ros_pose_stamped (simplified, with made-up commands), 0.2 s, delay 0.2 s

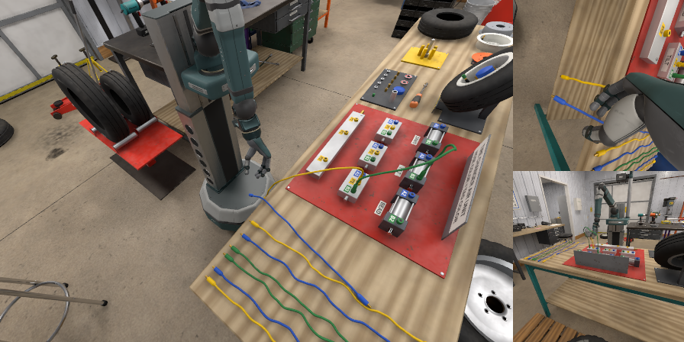R 421 -218 910, 4 -69 -72, 63 58 -52, 27, tips 15 26 124, 24 68 125, 7 68 125. Base. Camera 806 -578 1570, -45 44 -78, 77 63 -8
pose: {position: {x: 0.4206, y: -0.2182, z: 0.9101}, orientation: {x: 0.301, y: 0.877, z: -0.347, w: 0.143}}
gripper: {position: 0.0267}
thumb: {thumb_x: 0.0150, thumb_y: 0.0260, thumb_z: 0.1243}
index: {index_x: 0.0239, index_y: 0.0678, index_z: 0.1252}
middle: {middle_x: 0.0066, middle_y: 0.0675, middle_z: 0.1251}
base: {forward: 0.0000, left: 0.0000, turn_left: 0.000}

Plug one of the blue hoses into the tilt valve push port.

pose: {position: {x: 0.4125, y: -0.2268, z: 0.8488}, orientation: {x: 0.306, y: 0.875, z: -0.350, w: 0.133}}
thumb: {thumb_x: 0.0151, thumb_y: 0.0260, thumb_z: 0.1243}
index: {index_x: 0.0239, index_y: 0.0679, index_z: 0.1252}
middle: {middle_x: 0.0066, middle_y: 0.0676, middle_z: 0.1251}
base: {forward: 0.0001, left: 0.0000, turn_left: 0.000}
